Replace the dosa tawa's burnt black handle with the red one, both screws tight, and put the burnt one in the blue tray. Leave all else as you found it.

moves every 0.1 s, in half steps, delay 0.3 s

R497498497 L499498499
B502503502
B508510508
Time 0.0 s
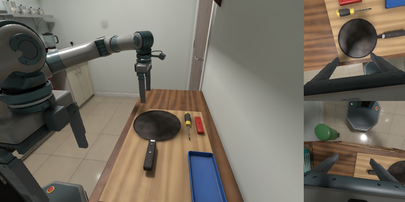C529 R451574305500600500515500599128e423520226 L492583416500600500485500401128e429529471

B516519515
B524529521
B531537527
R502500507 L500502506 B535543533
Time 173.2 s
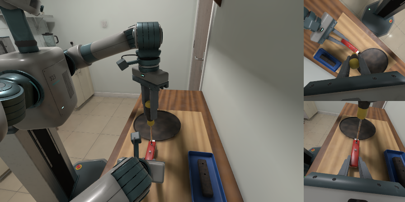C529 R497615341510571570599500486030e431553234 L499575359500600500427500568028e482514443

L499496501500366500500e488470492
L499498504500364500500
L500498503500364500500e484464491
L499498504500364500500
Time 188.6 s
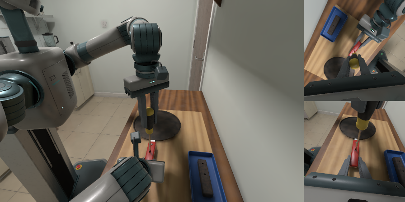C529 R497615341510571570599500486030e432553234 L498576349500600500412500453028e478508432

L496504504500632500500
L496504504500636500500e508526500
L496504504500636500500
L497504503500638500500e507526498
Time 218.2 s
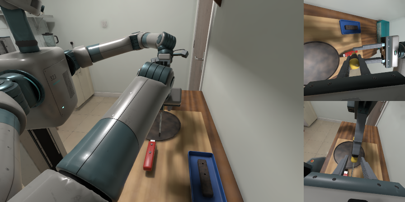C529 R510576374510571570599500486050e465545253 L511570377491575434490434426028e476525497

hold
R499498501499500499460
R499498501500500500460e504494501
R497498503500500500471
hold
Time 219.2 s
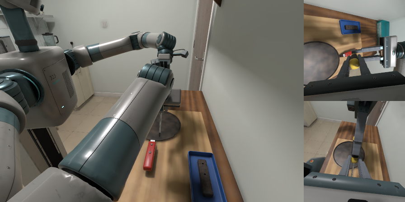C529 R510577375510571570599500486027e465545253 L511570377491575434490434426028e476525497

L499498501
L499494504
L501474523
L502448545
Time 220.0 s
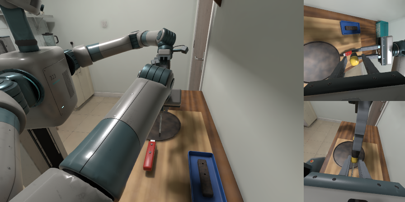C529 R510577375510570570599500486027e465545254 L511565382491575434490433426059e475524499

R518512516487500502500 L491454622e452494570
R538526532476500503500 L487468629
R555538547466500504500 L483478634
R563544552461502505500 L483482634
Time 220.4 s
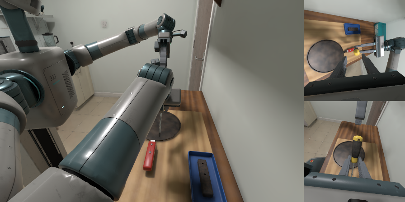C529 R511577375510571570599500486027e465545254 L512551400491575434490433426059e468519509

R568546554458502505500e593462626 L483484628e446514565
R567546551456502503500 L484482621e449510556
R567544551456500503500 L484482607e457506544
R567544551456500503500 L486486593e462504536
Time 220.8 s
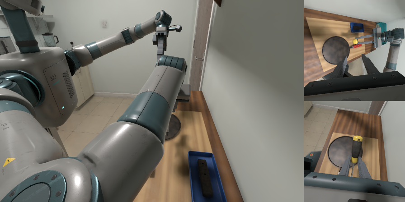C529 R521584383507584554599501486027e479542267 L510547423492574434490433426059e458520523

R569542552456500503500 L489490571e471504525
R569544549456502503500 L491492554
R566544547459502503500 L493494534
R560548541460502502500 L495494520
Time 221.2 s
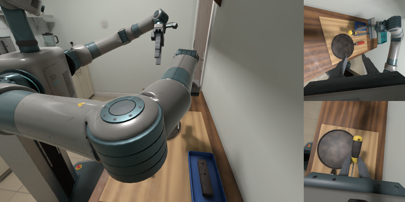C529 R533592392503595530599501486027e493535292 L508545442492574434490433426059e448521533

R544556532472500501500
R528564520482500499500
R515566508
R506558500
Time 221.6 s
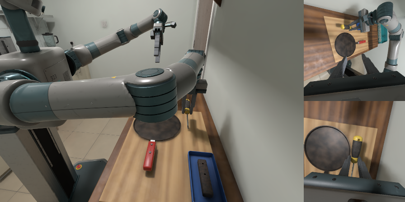C529 R545601401500600505599501485027e501533320 L507544449491574434490433426059e445522536

R500544497
R499528499
hold
R497504500
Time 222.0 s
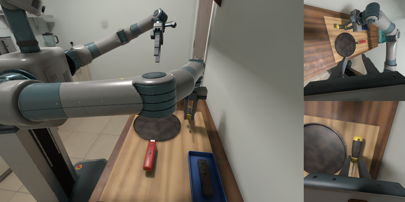C529 R548612402500600500599500485027e502538330 L507544449491575434490433426059e445522536

hold
R497498497
hold
hold
hold
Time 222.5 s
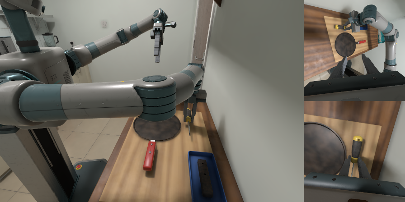C529 R547615403500600500599500485027e502540330 L507544449491575434490433426059e445522536

L498498496
R498496496 L498498493
R498496493
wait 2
R499498499
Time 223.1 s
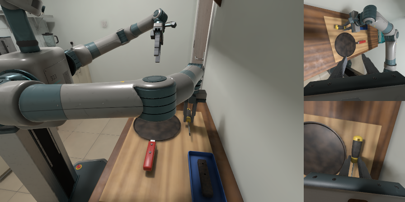C529 R547615402500600500599500485027e502540330 L507544449491575434490433426059e445522536

hold
R499504499
R499518499
R499530499
R499532499
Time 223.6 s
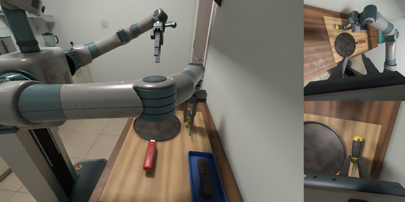C529 R548615402500600500599500485027e502540330 L507544448491575434490433426059e445522536

R497524497
R496514499
hold
hold
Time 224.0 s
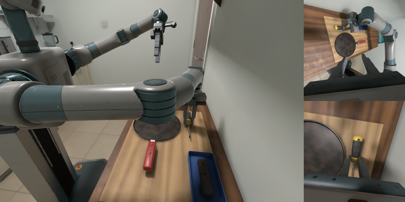C529 R548620402500600500599500485027e502543330 L507544448491575434490433426059e445522536

hold
R499496499500500500522
hold
hold
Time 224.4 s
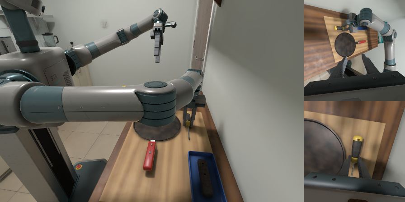C529 R547622402500600500599500485027e503544330 L507544448491575434490433426059e445522536

hold
R498490496
R498462496
R497428497
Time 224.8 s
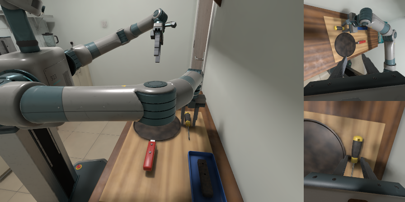C529 R547621402500600500599500485049e503544330 L507544448491575434490433426059e445522536

R493396496
R485380492
R467380483
R452390475
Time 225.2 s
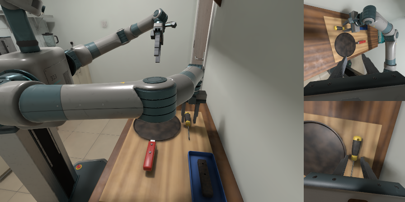C529 R547614402500600500599500485049e502541330 L507544448491575434490433426059e445522536

R441406470
R441424470
R446442473e487462464
R456456476
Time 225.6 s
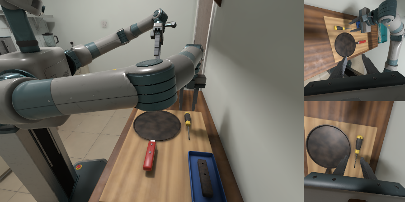C529 R542593399501600500599499485049e501530325 L507544448491575434490433426059e445522536

R468468484
R480478490
R488488495
hold
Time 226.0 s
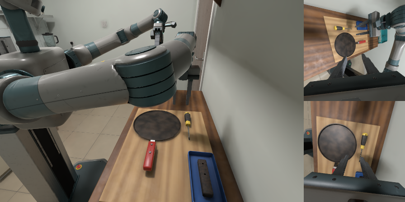C529 R533583395501600500599499485049e499522318 L507544448491575434490433426059e445522536

hold
hold
hold
hold
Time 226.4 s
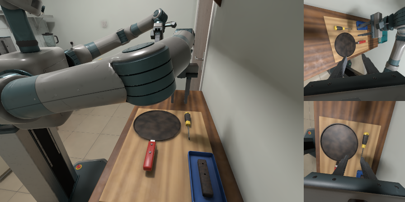C529 R531581394500600500599500485049e498520316 L507544448491575434490433426059e445522536

hold
hold
hold
hold
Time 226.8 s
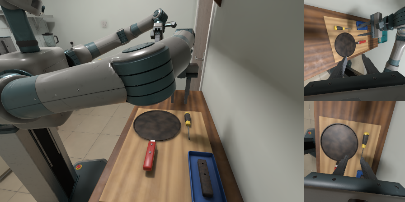C529 R531581394500600500599500485049e498520316 L507544448491575434490433426059e445522536

hold
hold
hold
hold
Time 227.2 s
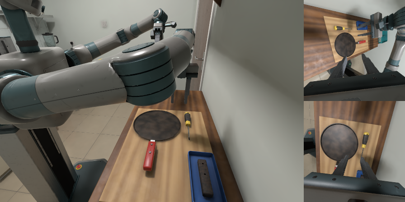C529 R531581394500600500599500485049e498520316 L507544448491575434490433426059e445522536

done
